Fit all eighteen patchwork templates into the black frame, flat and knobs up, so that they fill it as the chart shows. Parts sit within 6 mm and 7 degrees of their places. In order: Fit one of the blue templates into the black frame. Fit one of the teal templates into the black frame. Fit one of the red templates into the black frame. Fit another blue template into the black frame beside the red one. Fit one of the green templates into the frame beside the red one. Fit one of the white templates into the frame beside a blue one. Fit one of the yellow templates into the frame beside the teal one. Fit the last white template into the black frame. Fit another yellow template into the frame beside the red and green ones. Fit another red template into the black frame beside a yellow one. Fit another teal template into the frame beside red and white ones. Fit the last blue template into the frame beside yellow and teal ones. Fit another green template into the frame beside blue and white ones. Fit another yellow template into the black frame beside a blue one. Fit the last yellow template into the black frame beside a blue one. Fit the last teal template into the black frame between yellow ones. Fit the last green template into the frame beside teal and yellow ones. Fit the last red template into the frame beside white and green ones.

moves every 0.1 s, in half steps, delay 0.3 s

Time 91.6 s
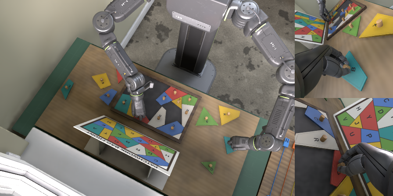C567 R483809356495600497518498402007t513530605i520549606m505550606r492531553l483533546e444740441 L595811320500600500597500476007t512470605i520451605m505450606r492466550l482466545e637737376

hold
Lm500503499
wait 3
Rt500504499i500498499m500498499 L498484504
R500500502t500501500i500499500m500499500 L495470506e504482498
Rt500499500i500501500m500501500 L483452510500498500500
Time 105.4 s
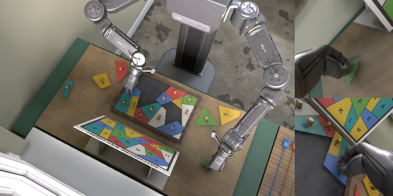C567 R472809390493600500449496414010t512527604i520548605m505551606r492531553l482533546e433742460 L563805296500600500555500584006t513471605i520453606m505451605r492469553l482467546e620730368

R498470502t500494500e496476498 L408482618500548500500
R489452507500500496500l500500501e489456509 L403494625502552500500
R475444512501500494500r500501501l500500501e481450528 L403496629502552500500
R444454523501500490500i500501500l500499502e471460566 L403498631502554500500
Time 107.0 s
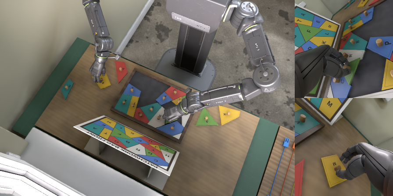C567 R431806407500600500449500414026t512520604i520559605m505559605r492534555l482533550e426733496 L519806353500600500599500517006t513471605i520453606m505451605r492469553l482467546e608727365

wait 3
R504498500 L504500500
hold
hold
L502498500
R502498500
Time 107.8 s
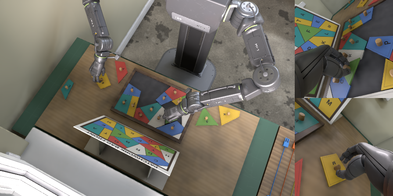C567 R431806407500600500449500414026t512520604i520559605m505559605r492534555l482533550e426733496 L519806353500600500599500517006t513471605i520453606m505451605r492469553l482467546e608727365

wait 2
R502508502498502500500t500505500i500495500m500495500 L502504500502502502500
R502518502 L502508500504502504500
R502524502t500505500i500495500m500495500 L502514500
R500522500t500504500i500495500m500495500e499500486 L502514500
R500516500t500504500i500495500m500495500e499498488 L502512500
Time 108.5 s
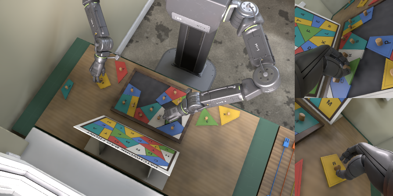C567 R431807407500600500449500414022t512522604i520556605m505556605r492534555l482533550e426734495 L519806353499600500599501516006t513471605i520453606m505451605r492469553l482467546e608728365

R502510500500500500500t500504500i500494500m500495500 L500508500
Rt500504500i500494500m500495500
R502500502t500499500i500494500m501500500 L500500500
Rt500501499m500498499
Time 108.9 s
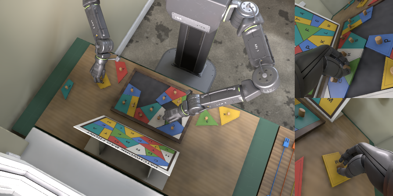C567 R431810407500600500448500414012t512527604i520551606m505551605r492534555l482533550e426734494 L519808353498600501599502516006t513471605i520453606m505451605r492469553l482467546e608729365

Rt501507498i499498499m500496498
Rt501510497r500500498l500500498
Rt501509498
Rr500500497l501500498
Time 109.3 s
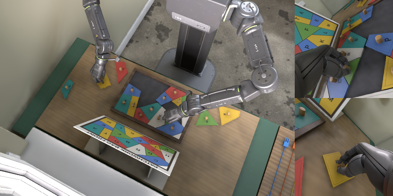C567 R431811407500600500448500414008t512527605i521545606m505549606r492534555l482533550e426734494 L519809352498600501599502516006t513471605i520453606m505451605r492469553l482467546e607729365

Rt500507498i499497498m500496498l501501498
Rr500498499
Rl500500499
Ri499497499
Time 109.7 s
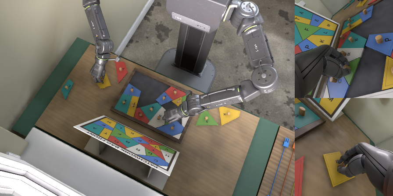C567 R431811407500600500448500414007t513529604i520547606m505549606r492534552l483533547e426734494 L519809352498600501599502516006t513471605i520453606m505451605r492469553l482467546e607729365

Rr500499500
hold
Rm500497499r500499501
hold
hold
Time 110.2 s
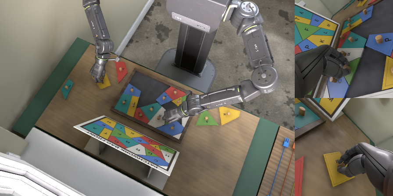C567 R431811407500600500448500414007t513529604i520546605m505549606r492531552l482533546e426734494 L519809352498600501599502516006t513471605i520453606m505451605r492469553l482467546e607729365

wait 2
R502484500 L502500502t500496499i500502499m500502499
R504470500500498500500 Lt501500500i500501500m500501500
R512452501500488500500 Lt500501500i500499500m500499500
R522444502500472500500 L502500502t500502500i500498500m500498500
R540444502500448500500 Lt500502500i500497500m500497500
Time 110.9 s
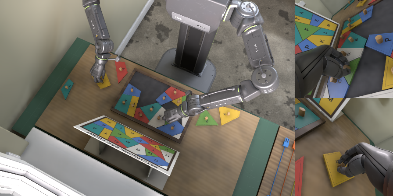C567 R431809407500600500449500414007t513529604i520547605m505550606r492531553l482533546e426734494 L519809352498600501599502516007t513472605i521453606m505451606r492469553l482467546e607729365

R558452502500424500500 L502498502t500503500i500497500m500497500
R572468501500402500500 L502484502t500507500i499490500m500492500r500499501l500500501
R582482500500388500500 L504468502r500498502
R587492498498382500500 L512452501500498498500l500500501
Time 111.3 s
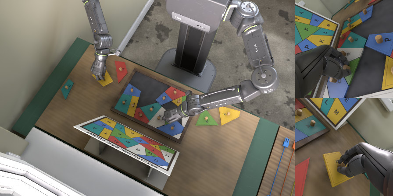C567 R436800407500600500471500404007t512529604i520547605m505550606r492531553l482533546e427731499 L519809352498600501599502516013t513475605i521450606m505448606r492469553l482467546e607729365

R589494497498380498500 L528446503498492498500r499498502l500500501
R591496499498380498500e496498439 L562456506498482496500l500500501e559468514
R591496499498380498500e499504426 L595474511498470498500l500500501
R593498499498380498500e503510410 L633488515500460498500l500500501
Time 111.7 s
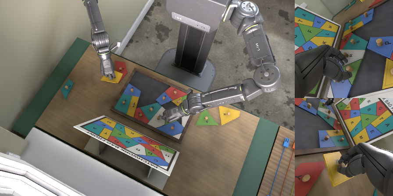C567 R450798407499600501535501407007t512529604i520547605m505550606r492531553l482533546e426730496 L521803352499600501598501518026t513480605i520441606m505441606r492467555l482467547e610726365

R593500499500378496500e508516398 L659496516500452498500l500500501
R592506501500380496500e513516393 L673500517500446500500l500500502
R586514500500386498500 L677502517500444500500
R572524501500404498500 L679502520500444500500
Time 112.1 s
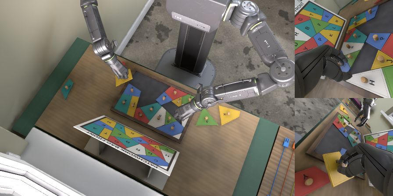C567 R462798406499600500582501443007t512529604i520547605m505550606r492531553l482533546e426730487 L536799353500600500594500534027t513481605i520441606m505441606r491466556l482467548e623724369

R556528502500424498500 L677504519502444498500
R536532504500452498500 L667516518502448498500
R520528502500474500500 L649526517502452498500
R508520503 L615532513500464498500
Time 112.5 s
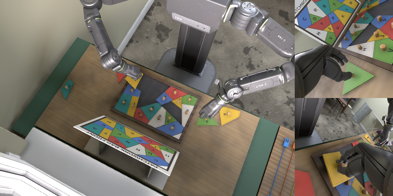C567 R476801406500600500600500502007t512529604i520547605m505550606r492531553l482533546e428733470 L565800355499600499579501561027t513481605i520441606m505441606r491466556l482467550e650728385

L581530510500474498500
R500504502 L546520507
L522510504
hold
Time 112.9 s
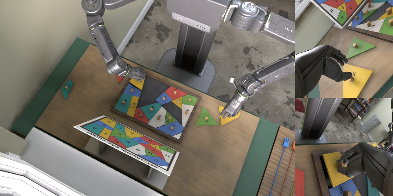C567 R479805406500600500598500518007t512529604i520547605m505550606r492531553l482533546e431736463 L590804358499600500560501580027t513481605i520441606m505441606r491466556l482467550e666732409

hold
hold
hold
hold
hold
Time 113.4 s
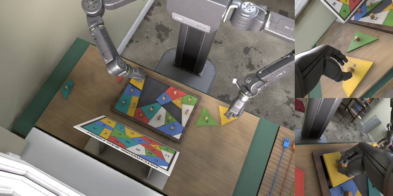C567 R479806406500600500598500518007t512529604i520547605m505550606r492531553l482533546e431737463 L593806358500600500558500582027t513481605i520441606m505441606r491466556l482467550e667732410

R498500502
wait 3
R498502504494502495500 L498510502t500496500i500505500m501504500
R495506506491502493500 L498522502t500493500i500507500m501506500
R495508506491502493500 L498526502i500507499
R498510504 L498524502t500494499i500508499m500506499e490494479
R500510502 L500516502t500494500i500507500m500506500e494494483
R500512502 L502510502t500495500i500505500m500506500e493494487
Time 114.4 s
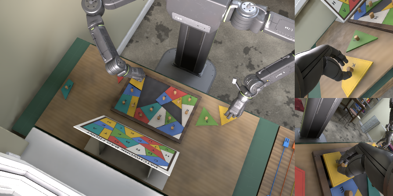C567 R479807406502600497598498517007t512529604i520547605m505550606r492531553l482533546e430738465 L593808358500600500558500582018t513476605i520446606m506445606r491466556l482467550e666732409

R498510502 Lt500501500i500506500m499500500
R496506502 Lt500496499i500502499m499502499
R496502502 Lt500491497i499503498m499505497r500500498l500500499
Lt501489497l501500498
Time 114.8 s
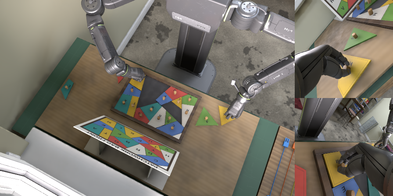C567 R479808406504600496599497517007t512529604i520547605m505550606r492531553l482533546e430738465 L592811358500600500558500582008t513472605i520453606m506450606r491466556l482467550e666731407

L500498502t501492497m500504498r500500497
Lt500493498l501500498
Lt500494498r500500498l500500498
Lr500500498
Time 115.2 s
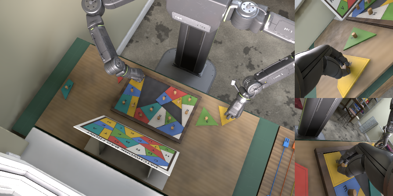C567 R478809406504600496599497517007t512529604i520547605m505550606r492531553l482533546e430738465 L593811358500600500558500582006t513471605i520454605m505450605r491466554l482467548e666731407

Lr500502499
hold
hold
Lr500501501
hold
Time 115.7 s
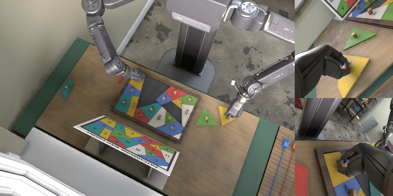C567 R478809406504600496599497517007t512529604i520547605m505550606r492531553l482533546e430738465 L593811358500600500558500582006t513471604i520454605m505450605r492468552l482467546e666731407

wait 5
Rt500503499i500498499m500498499 L500486502
R500500502t500499500i500499500m500499500 L498470502
Ri500501500m500501500 L485452507500508500500
Rt500499500i500502500m500502500 L469442513500520500500
Rt500498500i500503500m500503500 L441444526500540500500
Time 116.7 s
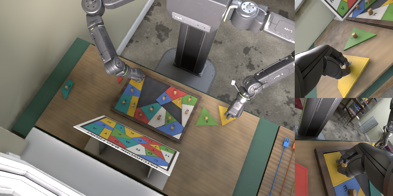C567 R478809406504600496599497517008t512528604i520547605m506550606r492531553l482533546e430738465 L593809358500600500557500582006t513471604i520454605m505450605r492469552l482467546e666731408

R500498502t500497500i500503500m500503500 L416452536500558500500
R500486502t500492500i500510500m500508499r500501501l500500501 L393468546500576500500
R498470502t500494500m500506499l500500502 L380482550500584500500
R490452501502506500500l500500502 L372492554500590500500
